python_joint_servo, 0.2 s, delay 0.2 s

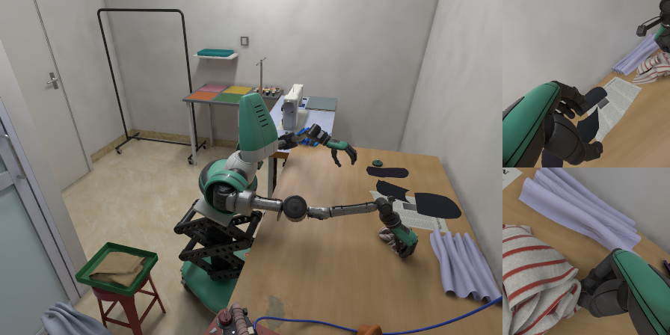R joints 106 3 -50 23 34 -67 29, 833 -161 816, 1 1 -100, 98 -21 1, 0, tips 15 37 125, 21 49 125, 4 48 126, -13 47 121, -28 49 110. L joints 78 65 -29 130 55 -73 42, 578 200 977, 46 -11 -88, -86 18 -47, 52, tips 15 -13 124, 21 -80 125, 4 -80 125, -12 -81 122, -27 -83 109. Torso joints 85. Base. Camera 537 -1189 1731, -26 82 -51, 95 30 -1
right.servo_j([1.854, 0.059, -0.865, 0.409, 0.591, -1.163, 0.501])
right.gripper.move(0.000)
right.move_thumb(0.015, 0.037, 0.125)
right.move_index(0.021, 0.049, 0.125)
right.move_middle(0.004, 0.048, 0.126)
right.move_ring(-0.013, 0.047, 0.121)
right.move_little(-0.028, 0.049, 0.110)
left.servo_j([1.360, 1.128, -0.501, 2.267, 0.955, -1.280, 0.726])
left.gripper.move(0.052)
left.move_thumb(0.015, -0.013, 0.124)
left.move_index(0.021, -0.080, 0.125)
left.move_middle(0.004, -0.080, 0.125)
left.move_ring(-0.012, -0.081, 0.122)
left.move_little(-0.027, -0.083, 0.109)
torso.move(0.085)
base.move(0.000, 0.000, 0.000)

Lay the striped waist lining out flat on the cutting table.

right.servo_j([1.774, 0.223, -0.854, 0.802, 0.572, -1.296, 0.572])
right.move_thumb(0.019, 0.070, 0.109)
right.move_index(0.018, 0.031, 0.116)
right.move_middle(0.005, 0.038, 0.121)
right.move_ring(-0.012, 0.047, 0.121)
right.move_little(-0.028, 0.050, 0.110)
left.move_thumb(0.015, -0.014, 0.124)
left.move_index(0.021, -0.081, 0.125)
